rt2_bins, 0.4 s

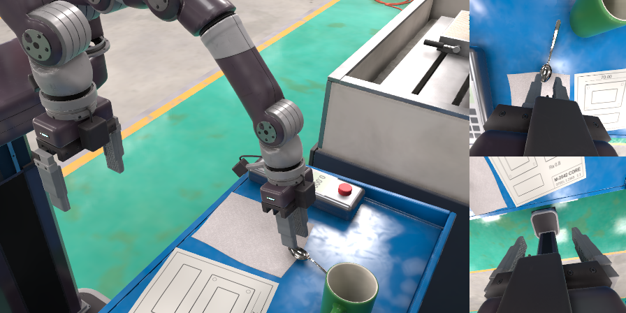R 403 -96 1199, 0 0 -100, 0 -100 0, 94. L 636 140 1021, 24 -3 -97, -10 -99 1, 26. Camera 866 -413 1627, -44 67 -59, 83 55 1

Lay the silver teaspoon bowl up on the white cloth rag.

0 129 128 128 128 128 128 0 182 121 116 124 93 117 184
